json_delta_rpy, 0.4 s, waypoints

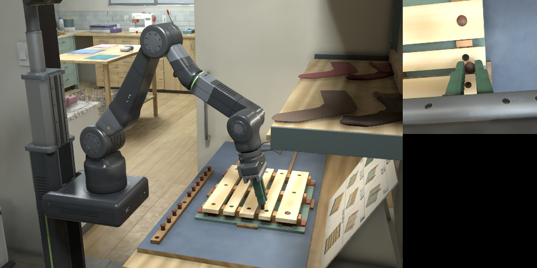R 651 -164 94, 25 0 -97, -1 -100 0, 15. Base. Camera 858 -1387 685, -29 91 -30, 96 30 -2

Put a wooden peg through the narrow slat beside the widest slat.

{"arm": {"position": {"x": 11.7, "y": 7.4, "z": -0.9}, "rotation": {"roll": 0.2, "pitch": -0.3, "yaw": 0.0}, "grip": 0.00}}
